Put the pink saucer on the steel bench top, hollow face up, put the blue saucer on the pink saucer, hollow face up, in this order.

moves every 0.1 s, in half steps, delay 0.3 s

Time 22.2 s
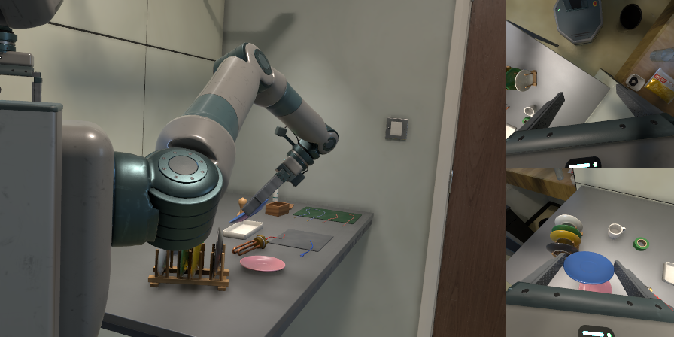C508 R499575553431572491502514599119e495491499 L367532501500600500406500467128e312478437

R527578509518520543500e577620508
R522574506517518539500e564618506
R520566505515516533500e551612505
R515550500511512526500e534592503
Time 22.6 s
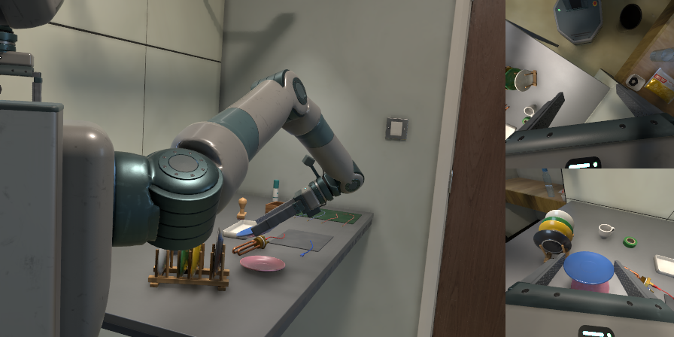C508 R505587556416554505510506599119e513504499 L367532501500600500406500467128e312478437

R510536499507510519500e518572504
Re507546504
R501508498
hold
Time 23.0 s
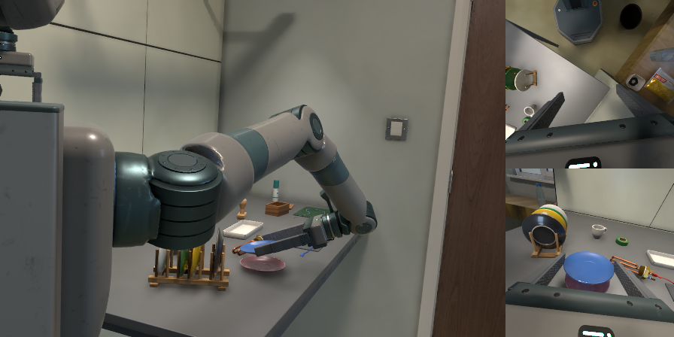C508 R508598557408536516518501598119e522520500 L367532501500600500406500467128e312478437

hold
hold
hold
R499496496
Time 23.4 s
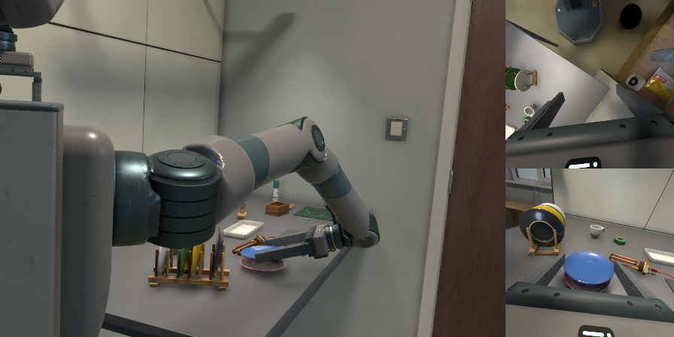C508 R509601558407531519520501598119e523525501 L367532501500600500406500467128e312478437

hold
R495494495
hold
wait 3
R499506498501500504500e497530505
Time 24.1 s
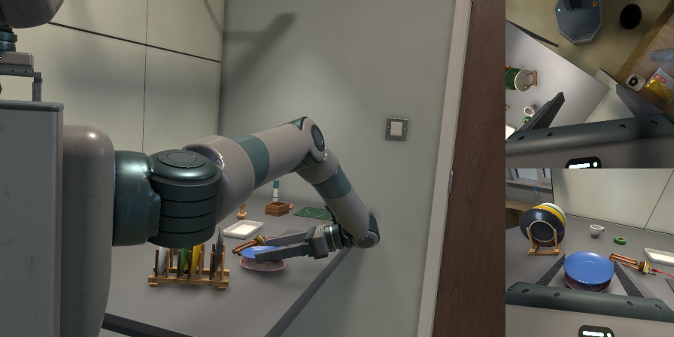C508 R509601557407531519520501598119e522525501 L367532501500600500406500467128e312478437

R499516498502500508500e496550507
R501522498502500508500e494558508
R499524496502500508500e495554505
R499520496e495546505
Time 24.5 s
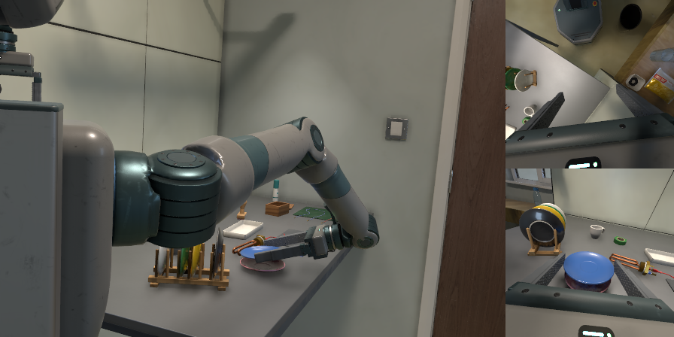C508 R509601557407531519520501598119e522525501 L367532501500600500406500467128e312478437

R499516496
hold
hold
R499502496
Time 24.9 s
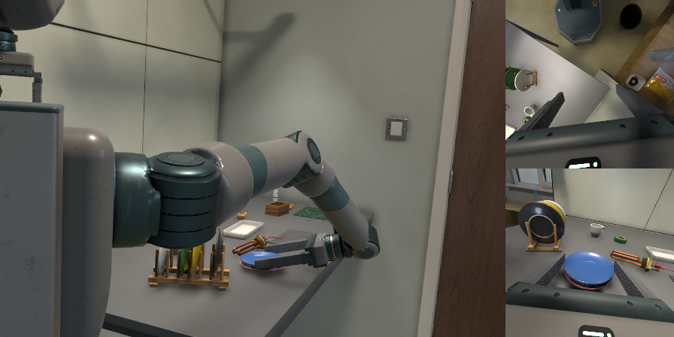C508 R509606557406527519520501598119e521533502 L367532501500600500406500467128e312478437

hold
hold
R499496498500500500500
hold
hold
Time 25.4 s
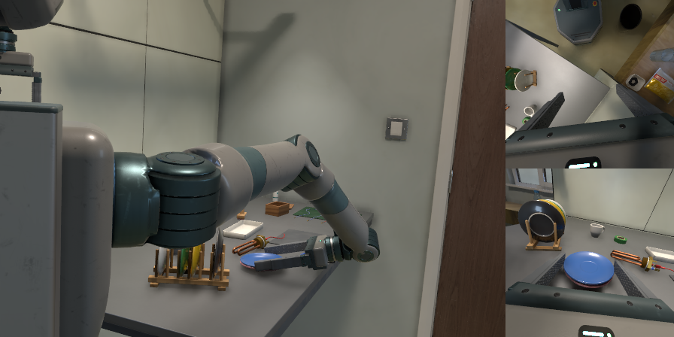C508 R509606557405526520520500598119e521535502 L367532501500600500406500467128e312478437

hold
R499498496500500500510
hold
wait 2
R499492496
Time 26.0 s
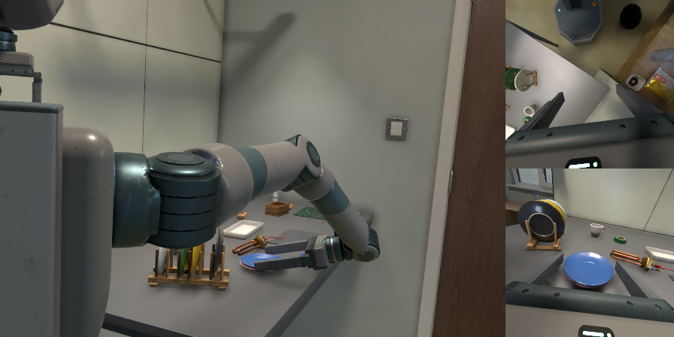C508 R509606558405526519520500598128e521535502 L367532501500600500406500467128e312478437

R499484496498500499500
R505468495
R517446493
R531426492
R548412487
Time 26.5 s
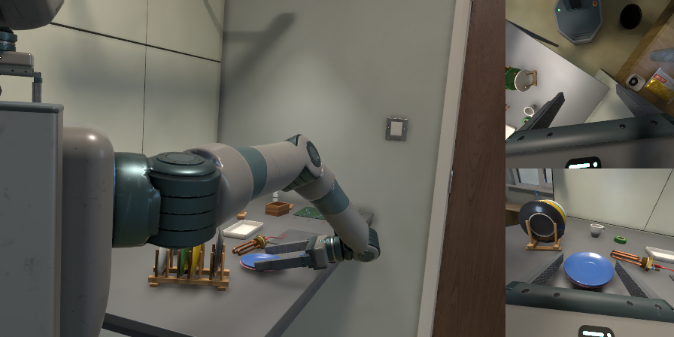C508 R509606557405526519520500598128e521534502 L367532501500600500406500467128e312478437

R558410484
R560418484
R550432486
R539448490
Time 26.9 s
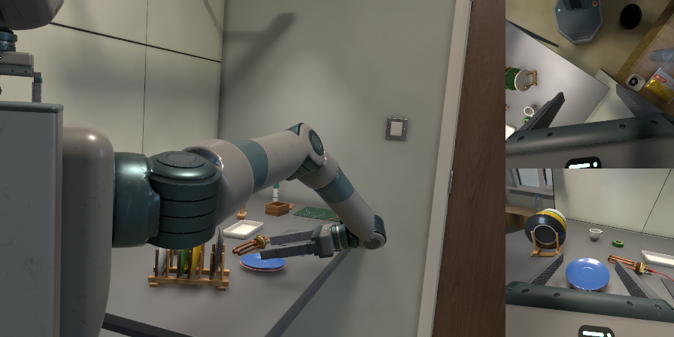C508 R513596557406527519520501598128e523528501 L367532501500600500406500467128e312478437

R525464491
R512476492
R505488495
hold
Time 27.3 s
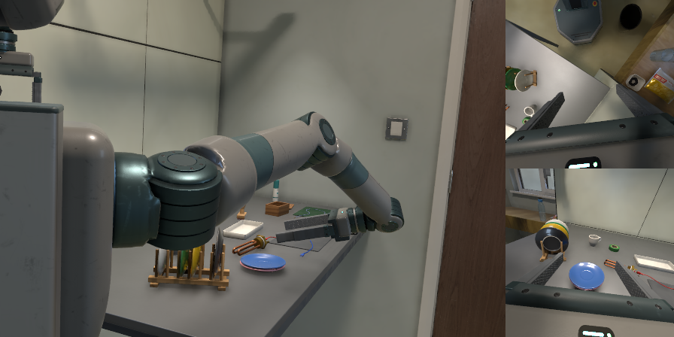C508 R522585555406527519520501598128e528522497 L367532501500600500406500467128e312478437

hold
hold
hold
hold
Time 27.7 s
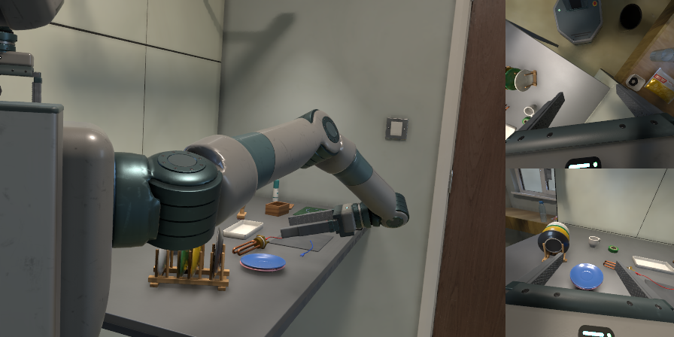C508 R524583554406527519520501598128e529521497 L367532501500600500406500467128e312478437

hold
hold
hold
hold
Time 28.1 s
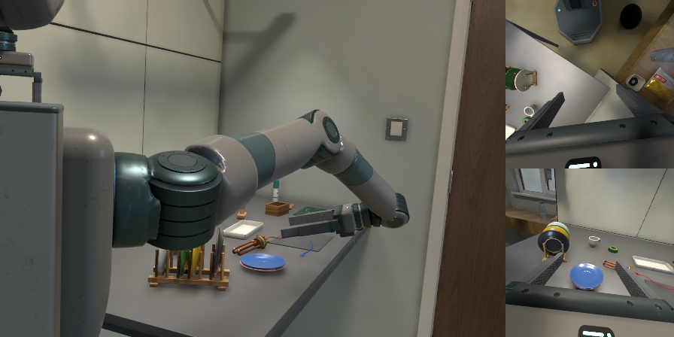C508 R524583554406527519520501598128e529521496 L367532501500600500406500467128e312478437

hold
hold
hold
hold
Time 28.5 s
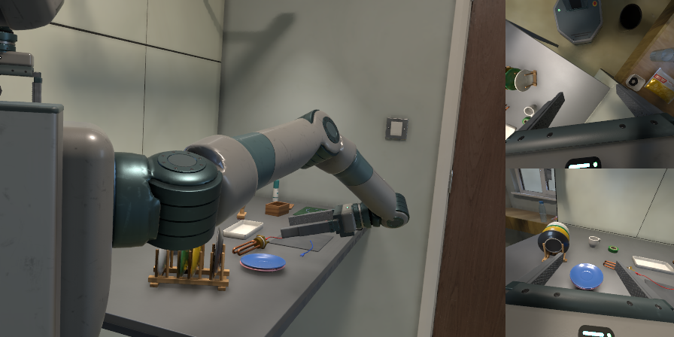C508 R524583554406527519520501598128e529521496 L367532501500600500406500467128e312478437

done
